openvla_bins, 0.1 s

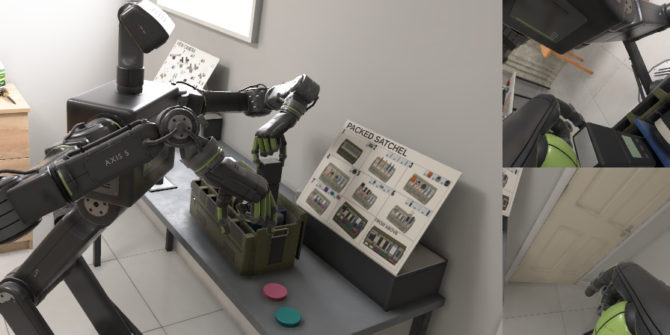R -5 107 927, 5 93 37, 100 -2 -8, 41, tips 15 8 124, 15 85 126, 6 44 74, -10 41 66, -22 39 59. L 50 -12 1425, 2 99 17, 87 -10 48, 36, tips 15 -11 124, 16 -80 126, 6 -45 63, -10 -43 56, -22 -42 51. Base. Camera 814, 12 -92 -38

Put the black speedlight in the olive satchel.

128 128 128 128 128 128 111 128 128 128 128 128 128 128 128 128 128 128 128 128 128 128 128 132 130 128 128 128 57 128 128 128 128 128 128 128 128 128 128 128 128 128 128 128 128 128 128
